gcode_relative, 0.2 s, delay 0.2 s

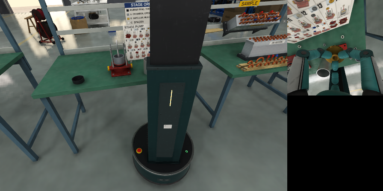R 521 -5 1019, 2 -2 -100, -57 -82 1, 18, tips 0 -18 135, 15 9 136, -15 8 135. Base. Camera -720 102 1328, 79 5 -62, 3 -100 -3

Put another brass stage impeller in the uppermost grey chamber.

G91 G1 X-2.8 Y6.3 Z-2.4 A-0.1 B-2.2 C5.0 S3.6
